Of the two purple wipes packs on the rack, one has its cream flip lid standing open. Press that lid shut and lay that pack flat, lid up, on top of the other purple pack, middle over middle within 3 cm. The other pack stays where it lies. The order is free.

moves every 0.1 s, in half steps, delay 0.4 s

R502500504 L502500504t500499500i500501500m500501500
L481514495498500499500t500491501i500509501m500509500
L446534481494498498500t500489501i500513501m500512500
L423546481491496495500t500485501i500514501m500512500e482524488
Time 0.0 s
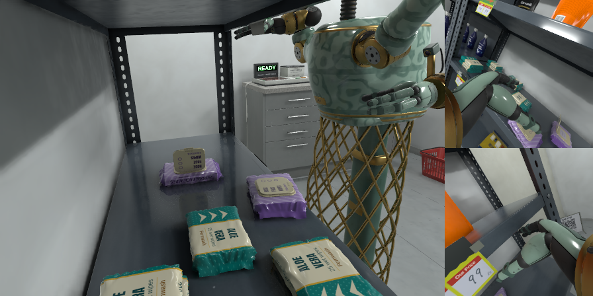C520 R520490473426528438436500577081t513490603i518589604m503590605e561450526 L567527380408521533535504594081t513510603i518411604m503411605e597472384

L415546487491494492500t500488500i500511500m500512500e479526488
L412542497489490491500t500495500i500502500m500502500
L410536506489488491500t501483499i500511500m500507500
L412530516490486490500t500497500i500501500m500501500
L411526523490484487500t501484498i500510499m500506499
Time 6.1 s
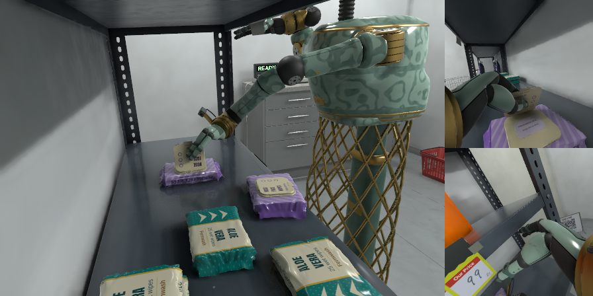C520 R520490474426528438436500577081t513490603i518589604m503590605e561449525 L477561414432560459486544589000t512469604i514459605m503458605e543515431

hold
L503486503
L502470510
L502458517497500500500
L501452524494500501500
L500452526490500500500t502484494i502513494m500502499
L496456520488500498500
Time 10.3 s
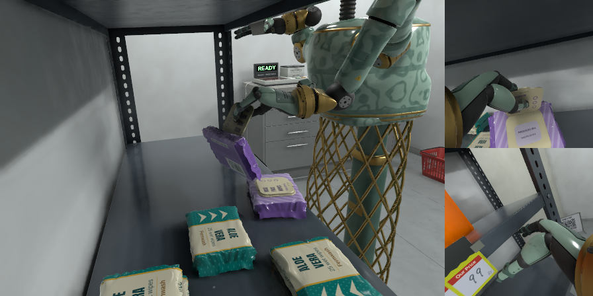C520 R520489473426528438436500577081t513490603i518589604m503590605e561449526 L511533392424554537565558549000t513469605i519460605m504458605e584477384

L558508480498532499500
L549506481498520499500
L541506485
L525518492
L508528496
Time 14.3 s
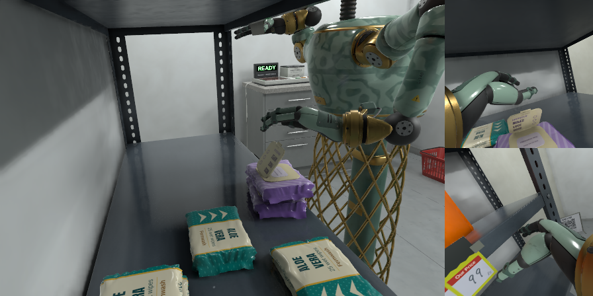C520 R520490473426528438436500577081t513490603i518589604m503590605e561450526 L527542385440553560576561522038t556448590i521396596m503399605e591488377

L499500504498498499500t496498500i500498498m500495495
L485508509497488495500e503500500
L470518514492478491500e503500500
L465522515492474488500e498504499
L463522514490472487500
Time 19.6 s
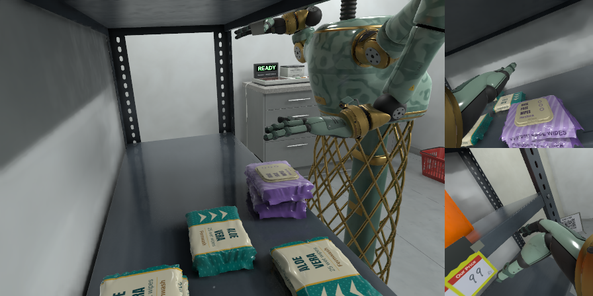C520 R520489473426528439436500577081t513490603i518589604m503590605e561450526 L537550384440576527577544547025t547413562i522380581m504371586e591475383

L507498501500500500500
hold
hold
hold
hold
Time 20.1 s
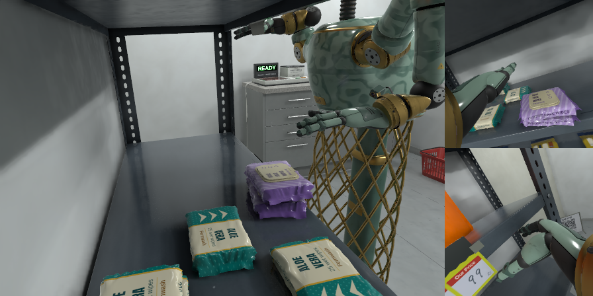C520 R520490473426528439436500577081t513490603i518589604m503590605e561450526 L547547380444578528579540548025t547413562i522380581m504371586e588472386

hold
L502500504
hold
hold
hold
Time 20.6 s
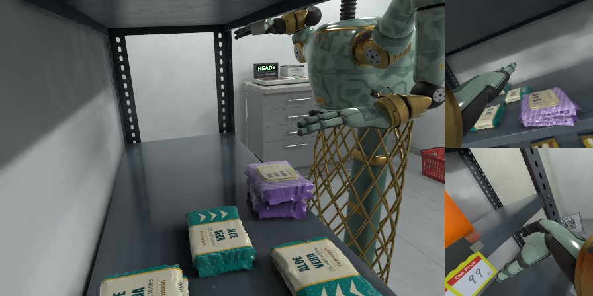C520 R520490473426528438436500577081t513490603i518589604m503590605e561450526 L547547380444578528578540548025t547413562i522380581m504371586e588472386

hold
hold
L500500503
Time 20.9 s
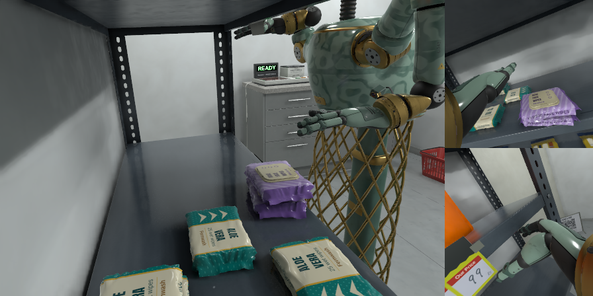C520 R520490473426528439436500577081t513490603i518589604m503590605e561450526 L547547380444578528578540548025t547413562i522380581m504371586e588472386

done
